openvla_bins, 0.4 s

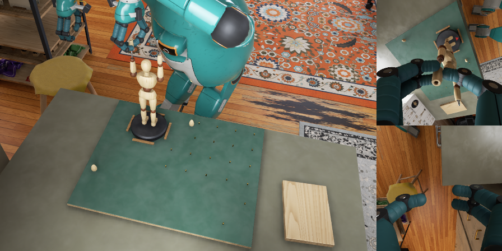R -395 -311 1226, -6 67 74, -21 72 -66, 35, tips 0 -27 129, 12 26 131, -12 25 131. L -165 -226 1038, -7 73 68, 67 -47 58, 4, tips 0 12 129, 12 -7 130, -12 -10 130. Base. Camera 990, 5 -66 -75

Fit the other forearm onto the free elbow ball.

128 128 128 128 128 128 71 128 128 128 128 128 128 128 128 128 128 129 130 128 128 128 0 128 128 128 128 128 128 128 128 128 128 128 128
